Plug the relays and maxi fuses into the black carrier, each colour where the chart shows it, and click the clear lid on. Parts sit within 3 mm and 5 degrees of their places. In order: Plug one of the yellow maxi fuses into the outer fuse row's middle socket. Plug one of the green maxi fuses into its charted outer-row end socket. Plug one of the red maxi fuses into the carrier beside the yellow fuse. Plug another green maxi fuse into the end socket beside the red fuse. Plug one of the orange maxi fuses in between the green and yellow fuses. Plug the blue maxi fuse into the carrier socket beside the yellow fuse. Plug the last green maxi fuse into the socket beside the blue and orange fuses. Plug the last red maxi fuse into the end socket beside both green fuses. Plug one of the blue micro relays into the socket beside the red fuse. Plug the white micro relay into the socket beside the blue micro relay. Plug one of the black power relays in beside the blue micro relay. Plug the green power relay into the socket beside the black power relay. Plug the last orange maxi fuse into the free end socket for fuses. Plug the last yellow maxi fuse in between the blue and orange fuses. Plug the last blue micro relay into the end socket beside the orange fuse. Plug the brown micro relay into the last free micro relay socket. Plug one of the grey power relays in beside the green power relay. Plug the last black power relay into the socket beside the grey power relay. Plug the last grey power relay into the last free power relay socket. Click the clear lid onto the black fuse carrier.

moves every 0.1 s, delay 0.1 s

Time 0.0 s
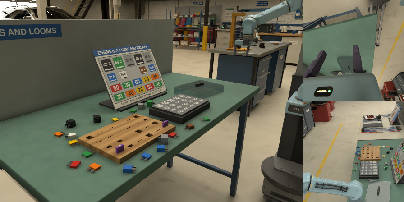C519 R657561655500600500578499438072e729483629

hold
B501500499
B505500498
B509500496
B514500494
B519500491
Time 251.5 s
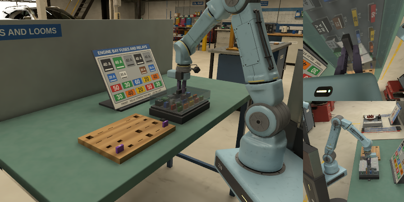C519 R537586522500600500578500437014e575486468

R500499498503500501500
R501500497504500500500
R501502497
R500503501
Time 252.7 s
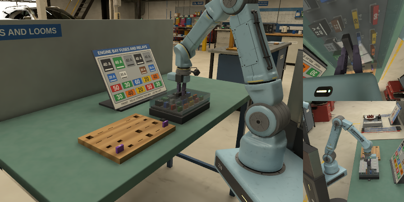C519 R537589522500600500578500437014e573487470

hold
R500500500500500500500
hold
R500503500
R500507500
R500510500
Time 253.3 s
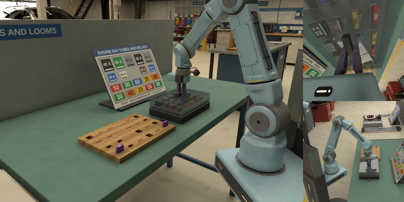C519 R537589522501600501578500437014e573487470

R500513500
R500510500
R500506501
R500502501
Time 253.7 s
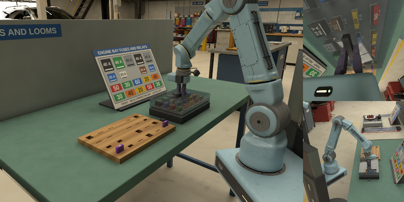C519 R537590522500600501578501437014e573487470

R500499501
R500497501
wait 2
R500499500
hold
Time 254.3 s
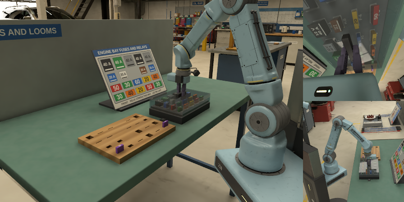C519 R537590522501600501578500437014e573487470

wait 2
R500500500500500500531
R500499500
R500498501
hold
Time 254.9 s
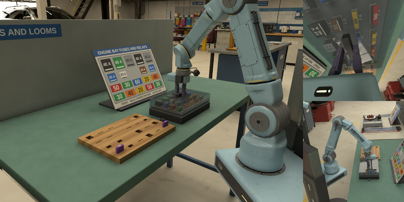C519 R537589522501600501578500437030e573487470

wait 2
R500500500
R501500500
R502498499
R501492499
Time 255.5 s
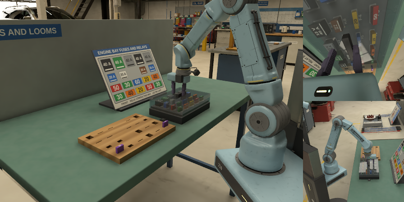C519 R537589522501600501578500437045e573487469

R500484500
R500470500
R500458500
R500454499
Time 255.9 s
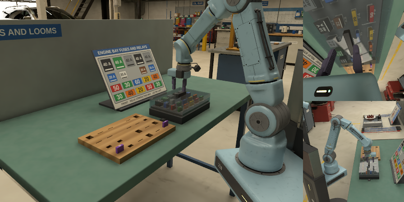C519 R537582522501600501578500437045e576485466

R500457500
R500468500
R500480500
R500492500
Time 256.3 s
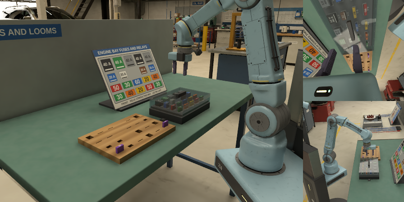C519 R537564522500600501578500437045e582483460

R500498500
hold
hold
hold
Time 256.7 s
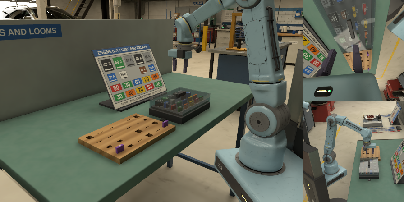C519 R537562522501600501578500437045e582483459

hold
hold
hold
hold
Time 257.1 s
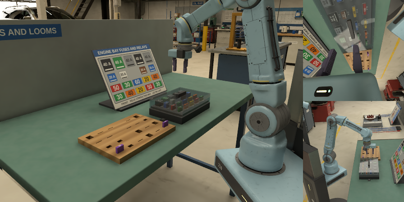C519 R537562522501600501578500437045e582483459

hold
hold
hold
hold
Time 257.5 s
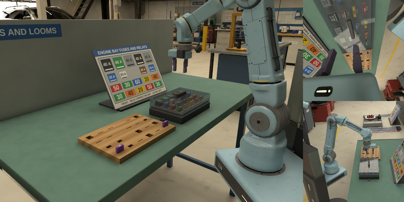C519 R537562522501600501578500437045e582483459

done
